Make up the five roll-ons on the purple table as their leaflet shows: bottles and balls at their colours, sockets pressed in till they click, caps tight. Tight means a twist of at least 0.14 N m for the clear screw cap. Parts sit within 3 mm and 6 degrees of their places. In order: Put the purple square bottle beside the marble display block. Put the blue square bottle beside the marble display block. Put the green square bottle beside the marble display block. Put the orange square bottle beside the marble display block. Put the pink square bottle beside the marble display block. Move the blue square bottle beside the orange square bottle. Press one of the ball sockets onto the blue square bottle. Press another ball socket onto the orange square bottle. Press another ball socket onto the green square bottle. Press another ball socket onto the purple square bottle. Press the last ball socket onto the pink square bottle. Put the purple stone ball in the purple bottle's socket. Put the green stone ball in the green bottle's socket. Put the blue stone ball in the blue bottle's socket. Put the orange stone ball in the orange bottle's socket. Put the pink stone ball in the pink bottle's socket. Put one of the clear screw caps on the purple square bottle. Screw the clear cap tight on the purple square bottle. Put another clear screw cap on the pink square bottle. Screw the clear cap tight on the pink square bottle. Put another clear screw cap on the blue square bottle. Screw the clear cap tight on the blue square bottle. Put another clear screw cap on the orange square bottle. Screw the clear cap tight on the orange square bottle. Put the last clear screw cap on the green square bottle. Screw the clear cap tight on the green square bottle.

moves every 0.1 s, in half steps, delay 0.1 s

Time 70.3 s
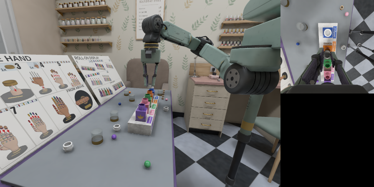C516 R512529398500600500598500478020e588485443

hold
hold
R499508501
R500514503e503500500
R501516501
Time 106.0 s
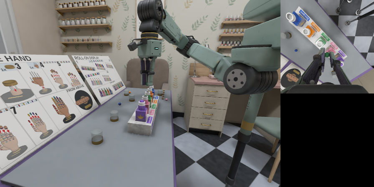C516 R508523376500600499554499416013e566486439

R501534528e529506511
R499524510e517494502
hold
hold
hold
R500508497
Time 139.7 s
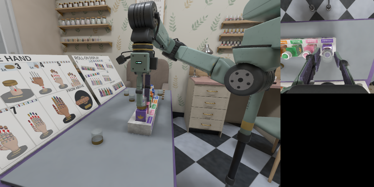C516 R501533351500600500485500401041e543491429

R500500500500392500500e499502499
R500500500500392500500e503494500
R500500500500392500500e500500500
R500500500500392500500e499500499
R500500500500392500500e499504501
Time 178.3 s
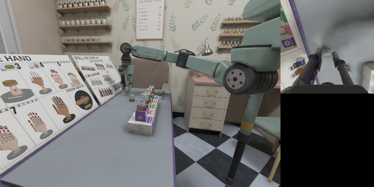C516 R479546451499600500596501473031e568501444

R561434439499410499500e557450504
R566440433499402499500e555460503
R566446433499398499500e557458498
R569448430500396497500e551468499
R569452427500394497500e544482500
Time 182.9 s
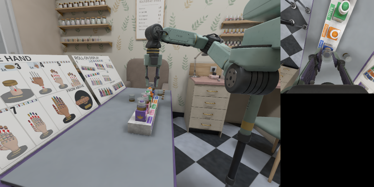C516 R515533414500600500400500500031e600482442

R500502500500604500500e501496499
R500502500500600500500e503494497
R500502500500562500500
R500502500500520500500
hold
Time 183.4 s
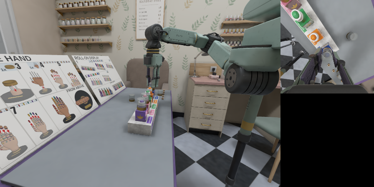C516 R515533414500600500434500576031e601480441

hold
R500502500500454500510e489528512
R500502500500406500500
R500502500500392500500
R499500499500392500500
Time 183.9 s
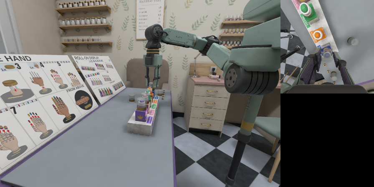C516 R515533414500600500414500551039e600485443

R499500499500392500500e492518506
R500500500500392500500e499504501
R500500500500390500500e501494499
R500500500500390500500e499502501
R500500500500392500500e500500500
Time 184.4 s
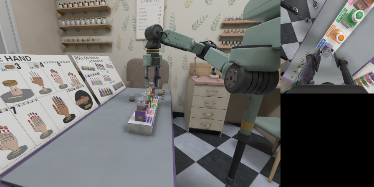C516 R515533414500600500418500443041e598491445

R500500500500392500500e499504501
R500500500500392500500e500500500
R500500500500390500500e499504501
R500500500500392500500e503498500
R500500500500392500500e507492498
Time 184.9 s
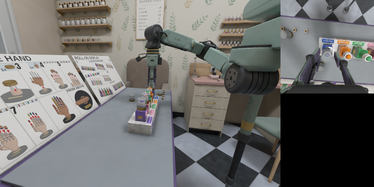C516 R515533414500600500498500400041e597491445

R500500500500392500500e503500500
R500500500500392500500e501502501
R500500500500392500500e501502501
R500500500500390500500e500500500
R500500500500392500500e501504501
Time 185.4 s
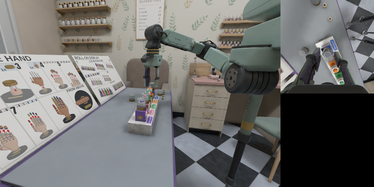C516 R515533414500600500585500447041e598491445

R500500500500392500500e504494498
R500500500500394500500e500500500
R500500500500390500500e503498500
R500500500500390500500e496506502
R500500500500390500500e500500500
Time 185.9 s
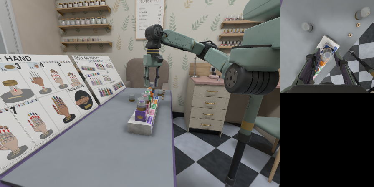C516 R515533414500600500584500555041e598491445

R500500500500390500500e499506501
R500500500500398500460e501496499
R500500500500434500460e501488496
R500500500500476500460
R500500500500532500500
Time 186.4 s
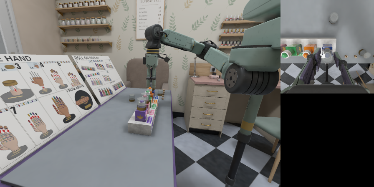C516 R515533414500600500519500598035e598490445

R500500500500580500500
R501500501500600500500e515452481
R500500500500602500500e508470488
R500500500500600500500e501490496
R500500500500602500500e499496499
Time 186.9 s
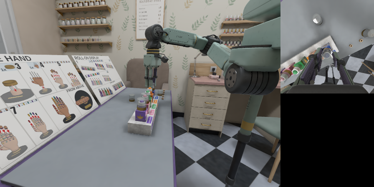C516 R515533414500600500581500558031e600483442

R500500500500602500500e501496499
R500500500500602500500e497506503
R500500500500604500500e501498499
R500500500500602500500e500502500
R500500500500602500500
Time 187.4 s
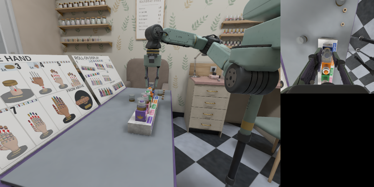C516 R515534414500600500597500475031e600482442

R500500500500600500500e500498500
R500500500499602501500e500508503
R499502499499604501500e499510504
R499500499500602500500e500498500
R499500499500602500500e500498500
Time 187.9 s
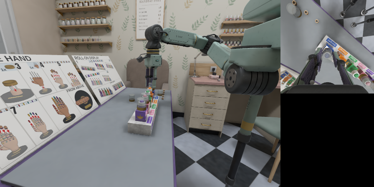C516 R515534414500600500524500403031e600482442

R500500500499602501500e500508503
R500500500499602501500e503502500
R500500500500602500500e500500500
R499500499500602500500e500498500
R497500500501604501500e497508503
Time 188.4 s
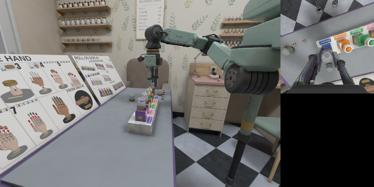C516 R515534414500600500441500419031e600482442

R499500501501604501500e501498499
R499500501500602500500e501502501
R500500500500604500500e507494498
R500500500501600501500e503500500
R500500500501602501500e504492496
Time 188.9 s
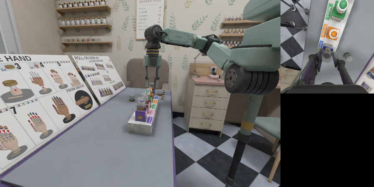C516 R515534414501600500401501515031e600482442

R499500501500600500500e504490496
R499500501500596500500e503494497
R500500500501560501500
hold
hold
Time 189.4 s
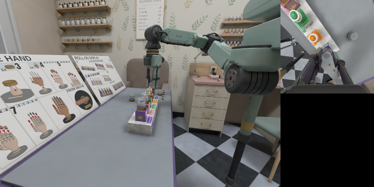C516 R515534414500600500436500577031e601480441

R499500501500500500500
hold
hold
R500500500501454501510
R500500500501408501500e489546520
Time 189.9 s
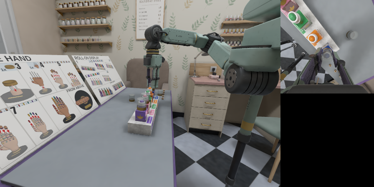C516 R515534414500600499437501578031e601480441

R500500500500392500500
R500502500500390500500
R500500500500392500500e493516504
R501500499501392499500
R500500500500390500500e500498500
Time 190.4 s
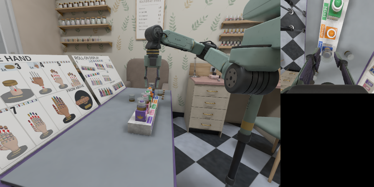C516 R515534414500600500400500493041e598491445

R500502500500392500500
R500500500500392500500e501496499
R499500499500392500500e500500500
R500498500500390500500e503496500
R500500500500388500500e503498500
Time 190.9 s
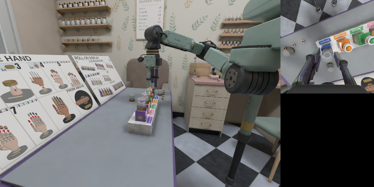C516 R515534414500600500455500411041e597491445

R500500500500392500500e504494498
R500500500500394500500e501504501
R501500501500392500500e503500500
R500500500500390500500e501504501
R500500500500390500500e500500500
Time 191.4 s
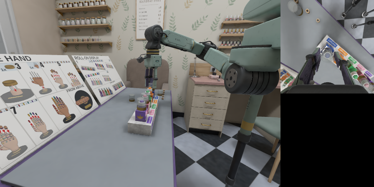C516 R515534414500600500563500423041e598491445

R500500500500390500500e499504501
R500500500500394500500e500500500
R500500500500390500500e503492497
R500500500500390500500e501496499
R500500500500392500500e500500500
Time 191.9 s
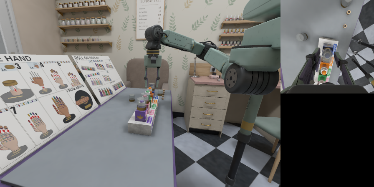C516 R515534414500600500600500506041e598491445

R500500500500390500500e499504501
R500500500500392500500e500500500
R500500500500390500500e497502500
R500500500500398500460
R500500500500430500460
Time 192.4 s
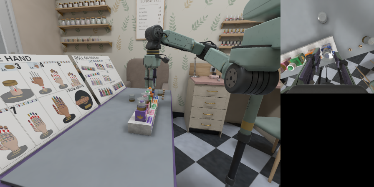C516 R515534414500600500537500593041e597493446

R499500501501474499460
R500500500501532499500
R500500500500580500500e514462488
R500500500499598501462
R500500500500602500500
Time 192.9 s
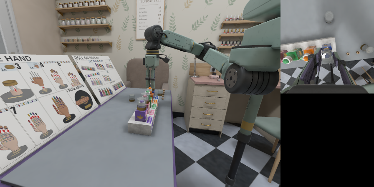C516 R515534414500600500545500589032e598491445

R501500499500602500500
R501500499500600500500e507480493
R500500500500602500500e504488496
R500500500500602500500e499502501
R500500500500602500500
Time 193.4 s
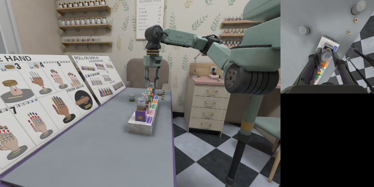C516 R515534414500600500599500513031e600482442

R500500500499604501500e500502500
R500500500499602501500e500508503
R499500499500602500500e497508503
R499500499500602500500e501496499
R499500499500604500500e503498500
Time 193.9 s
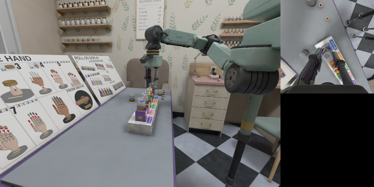C516 R515534414500600500567500425031e600483442

R500500500501602501500e501496499
R500500500501600501500e501502501
R499500501499602501500e500508503
R499500501500602500500e500502500
R499500501500604500500e500500500
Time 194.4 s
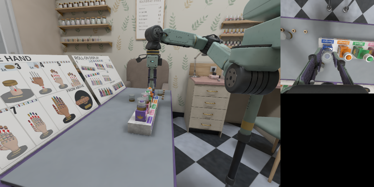C516 R515534414500600499466500406031e600483442

R500500500501602501500e501496499
R500500500501604501500e500506503
R499500501500602500500e501498499
R499500501500604500500e497502500
R500500500501602501500e503494497
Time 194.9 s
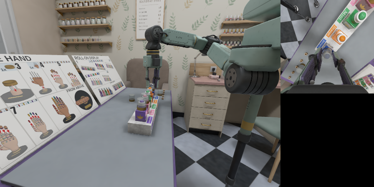C516 R515535414500600499403500476031e600483442

R500500500501602501500e500500500
R500500500500602500500e498492496
R499500501500602500500e501490496
R500500500500596500500e504496498
R500500500500558500500
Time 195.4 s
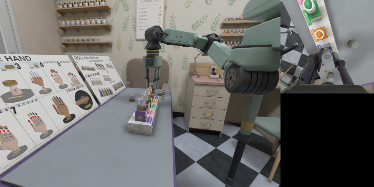C516 R515535414500600500419500559032e601481442

R500500500500522500500
hold
R500500500
R500500500500502500510
hold
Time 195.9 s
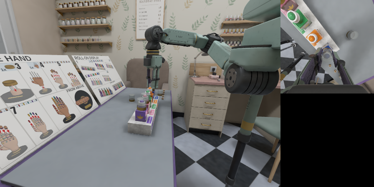C516 R515535414500600500437500578031e601481441

hold
hold
R500496500500500500506
R500480500
R502464504500494500500
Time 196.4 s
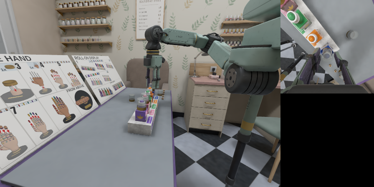C516 R515534414500600500438500578047e601480441

R508454518500466500500
R515458536500434500500e512528511
R521478548500414500500e515550519
R524500553500404500500e523542514
R524514556501400499500e530530506
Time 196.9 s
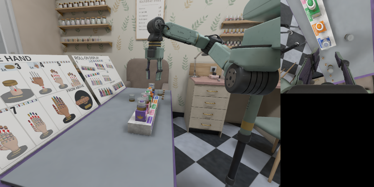C516 R518525421499600500411500546047e603485443

R523520555501402499500e534512499
R524524556500400500500e538502495
R526526554500400500500e535512498
R524530553500402500500e532508495
R523532555501400501500e530518498
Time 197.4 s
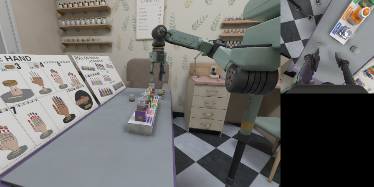C516 R525530436500600499411500454047e612490443

R524532553501400501500e528514496
R526536554501400499500e525520499
R524538556503402500500e524518498
R520538549501410501500e523514497
R517532538500430500500e514518500
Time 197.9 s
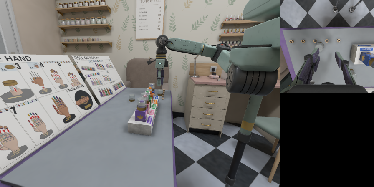C516 R531540451500600500485500401047e620494442

R512524525500452500500e510518501
R506514514500476500500e504512501
hold
hold
hold
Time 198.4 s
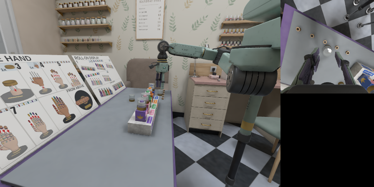C516 R534545457500600499523499403047e622498442

hold
R500518497
R500536497
R500540500
R500532500
R500518500
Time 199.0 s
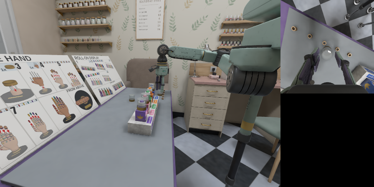C516 R534551457500600499523499403047e623501443

R500506500
hold
R500500500500500500460
R500500500500500500460
R500500500500500500460
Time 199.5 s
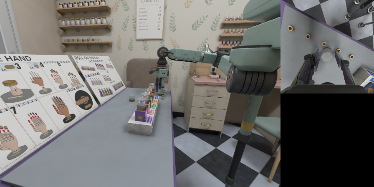C516 R534554457500600499523500403047e623502443

R500500500500500500460
hold
hold
hold
hold
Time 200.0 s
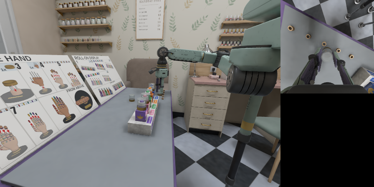C516 R534554457500600500523500403031e623502443

R500478500500498500500
R498454496500492500500
R494432480500470500500
R486418462500442500500e484450493
R479422447501420499500e477442492
